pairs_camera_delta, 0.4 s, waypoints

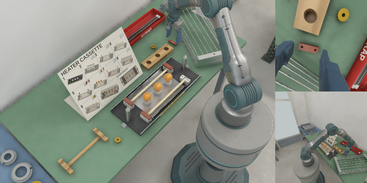R 190 -341 1830, -7 51 86, -73 -61 30, 64. Base. Camera 1347, -2 -58 -82

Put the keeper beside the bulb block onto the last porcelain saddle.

position x=+5 y=+22 z=+25 | base forward=+0 left=+0 turn_left=+0.0
